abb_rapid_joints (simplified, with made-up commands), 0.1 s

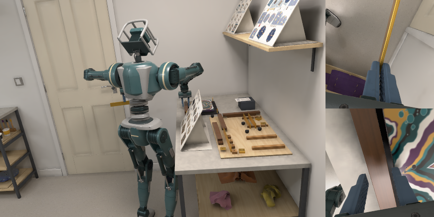R joints 88 10 -120 66 -79 61 27, 532 -67 47, 0 -1 -100, 45 -89 1, 38. L joints 79 89 -98 109 -97 73 -32, 349 454 113, 0 0 -100, 80 60 0, 4. Torso joints 465. Base. Camera -1355 -1019 770, 80 50 -33, 50 -86 -11
T_ROB_R: MoveAbsJ [87.5,10.0,-120.4,65.5,-78.9,61.4,26.8], v10, fine, tool0;
T_ROB_R: g_MoveTo 38.1;
T_ROB_L: MoveAbsJ [79.1,88.8,-97.5,109.1,-96.7,72.8,-32.1], v10, fine, tool0;
T_ROB_L: g_MoveTo 3.7;
Set_torso [464.8];
Set_base [0.0,0.0,0.0];

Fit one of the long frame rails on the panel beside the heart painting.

T_ROB_R: MoveAbsJ [87.4,9.9,-120.3,65.2,-78.7,61.6,26.4], v20, fine, tool0;
T_ROB_R: g_MoveTo 44.3;
T_ROB_L: g_MoveTo 0.3;
Set_base [-0.1,0.0,0.0];
